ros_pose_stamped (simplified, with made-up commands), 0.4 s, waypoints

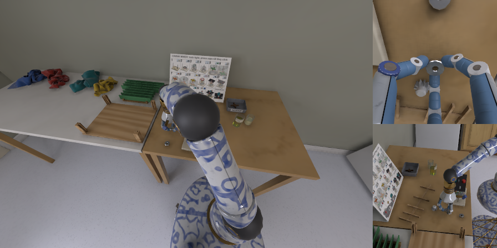R 453 295 40, 0 1 -100, 56 83 1, 23, tips 0 -20 146, 17 10 147, -17 9 146. Base. Camera 16 160 624, 63 7 -77, 11 -99 0
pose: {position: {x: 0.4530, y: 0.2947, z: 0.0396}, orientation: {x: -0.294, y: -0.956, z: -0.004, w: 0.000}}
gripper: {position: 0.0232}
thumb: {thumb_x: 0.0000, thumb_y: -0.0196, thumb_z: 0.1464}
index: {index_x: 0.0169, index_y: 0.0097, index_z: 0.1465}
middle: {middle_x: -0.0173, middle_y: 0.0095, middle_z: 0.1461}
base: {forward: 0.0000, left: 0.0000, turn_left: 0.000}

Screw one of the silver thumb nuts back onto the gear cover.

pose: {position: {x: 0.4482, y: 0.2830, z: 0.1184}, orientation: {x: -0.294, y: -0.956, z: -0.003, w: 0.000}}
gripper: {position: 0.0079}
thumb: {thumb_x: 0.0000, thumb_y: -0.0066, thumb_z: 0.1404}
index: {index_x: -0.0011, index_y: -0.0013, index_z: 0.1365}
middle: {middle_x: -0.0002, middle_y: 0.0015, middle_z: 0.1371}
base: {forward: -0.0002, left: 0.0001, turn_left: 0.000}
